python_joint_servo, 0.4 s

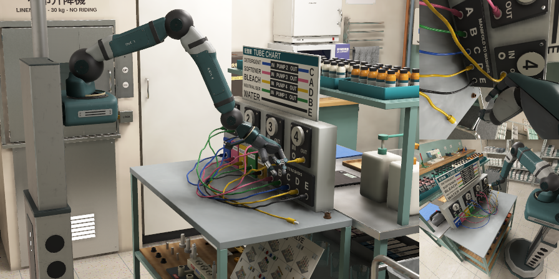R joints 30 60 96 -27 -52, 615 -338 154, 10 -60 -80, 99 15 0, 11, tips 15 28 125, 15 66 126, 7 43 75. Torso joints 879. Camera -392 -2022 707, 40 89 -22, 91 -41 0
arm.servo_j([0.521, 1.052, 1.678, -0.473, -0.901])
arm.gripper.move(0.011)
arm.move_thumb(0.015, 0.028, 0.125)
arm.move_index(0.015, 0.066, 0.126)
arm.move_middle(0.007, 0.043, 0.075)
torso.move(0.879)

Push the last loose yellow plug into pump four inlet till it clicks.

arm.servo_j([0.557, 1.280, 1.483, -0.512, -0.909])
arm.move_thumb(0.015, 0.028, 0.124)
arm.move_index(0.015, 0.066, 0.125)
